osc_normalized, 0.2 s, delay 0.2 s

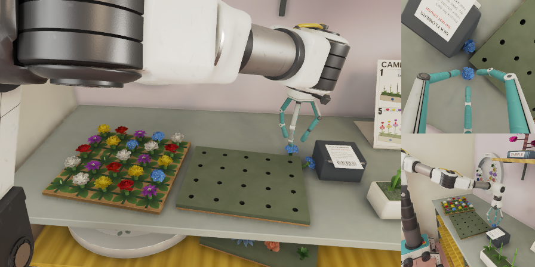R 635 -556 65, 0 0 -100, -15 99 0, 48, tips 0 -30 199, 26 15 199, -26 15 200. Base. Camera -250 -329 604, 85 7 -52, 9 -100 1

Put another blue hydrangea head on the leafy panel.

[0.005, -0.002, -0.082, 0.000, 0.000, 0.000, 0.46, 0.000, 0.000, 0.000, 0.000, 0.000, 0.000, 0.000, 0.000, 0.000, 0.000, 0.000, 0.000]
